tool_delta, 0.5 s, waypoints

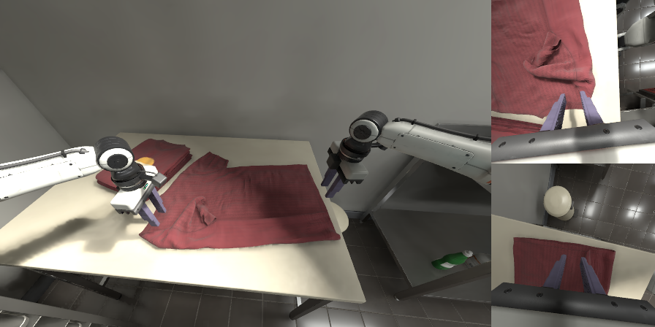R 287 450 366, 0 100 9, 0 9 -100, 36. L -283 480 278, 0 100 0, -8 0 -100, 36. Base. Head 0 42. Camera 559, 0 67 74, 100 0 0

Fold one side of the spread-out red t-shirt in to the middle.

R500500500500500500500 L489526541499500500500
